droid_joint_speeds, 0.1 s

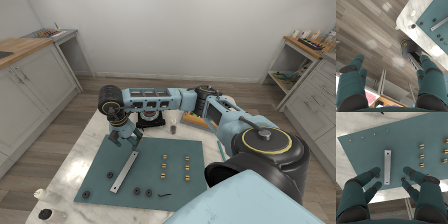R joints 63 40 -66 111 -107 103 34, 431 -135 185, 0 -1 -100, -86 -51 0, 46, tips 18 -31 131, 19 31 131, -19 31 131, -19 -31 131. L joints 169 69 -135 102 121 -115 109, 359 372 475, 0 0 -100, -19 -98 0, 112, tips 19 66 131, 19 -66 131, -19 -66 131, -19 66 131. Torso joints 810. Base. Head -43 46. Camera 112 -54 652, 51 -48 -71, -68 -73 0

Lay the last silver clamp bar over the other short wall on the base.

[-0.22, -0.34, -0.31, -0.28, -0.41, -0.31, 0.21, 0.58, 0.000, 0.000, 0.000, 0.000, 0.000, 0.000, 0.000, 0.000, 0.000, 0.000, 0.000, 0.000, 0.00, 0.00, 0.00, 0.00, 0.00, 0.00, 0.00, 0.00, 0.000, 0.000, 0.000, 0.000, 0.000, 0.000, 0.000, 0.000, 0.000, 0.000, 0.000, 0.000, 0.000, 0.000, 0.000, 0.00, 0.00, 0.00]
